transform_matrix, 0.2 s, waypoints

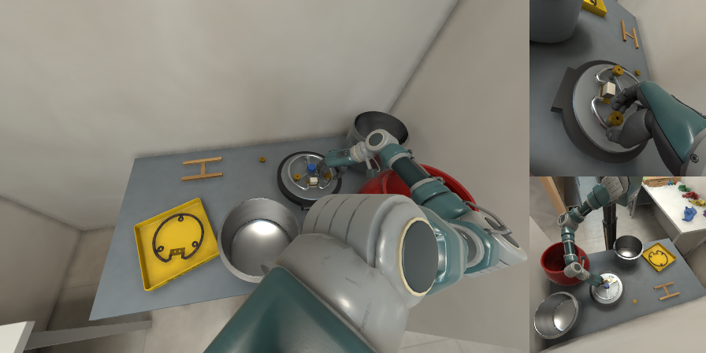R 198 -544 101, 0 0 -100, 90 44 0, 33, tips 15 23 125, 24 71 126, 6 71 125, -10 41 65, -21 39 59. Base. Head -48 56. Camera 96 -58 734, 38 -41 -83, -74 -67 0
matrix: -0.441 0.898 0.005 0.198 0.898 0.441 -0.005 -0.544 -0.006 0.002 -1.000 0.101; gripper: 0.033; thumb: 0.015 0.023 0.125; index: 0.024 0.071 0.126; middle: 0.006 0.071 0.125; ring: -0.010 0.041 0.065; little: -0.021 0.039 0.059
base: 0.000 0.000 0.000
head: -0.838 0.976

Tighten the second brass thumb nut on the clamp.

matrix: -0.821 0.571 0.007 0.200 0.571 0.821 0.000 -0.545 -0.006 0.004 -1.000 0.101; ring: -0.010 0.041 0.066
head: -0.837 0.976
